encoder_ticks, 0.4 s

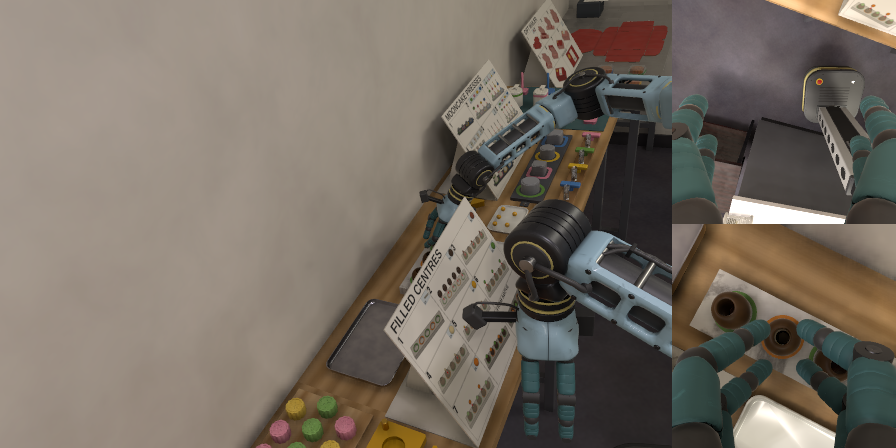R joints 79 52 -99 86 -113 45 -56, 619 -271 941, 49 9 -86, 19 -98 0, 19, tips 19 -18 131, 19 18 131, -19 18 131, -19 -18 131. L joints 152 76 -128 106 110 -108 119, 394 381 1224, 0 0 -100, 0 -100 0, 112, tips 19 66 131, 19 -66 131, -19 -66 131, -19 66 131. Torso joints 784. Base. Camera 427 865 1823, 30 -77 -56, -95 -23 -19
2944,2642,921,3024,763,2558,1406,19,19,-18,131,19,18,131,-19,18,131,-19,-18,131,3779,2908,590,3259,3296,821,3403,112,19,66,131,19,-66,131,-19,-66,131,-19,66,131,784,0,0,2048

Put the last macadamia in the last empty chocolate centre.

2916,2830,910,3314,563,2630,1677,19,19,-18,131,19,18,131,-19,18,131,-19,-18,131,3778,2907,590,3258,3296,822,3402,112,19,66,131,19,-66,131,-19,-66,131,-19,66,131,784,0,0,2048
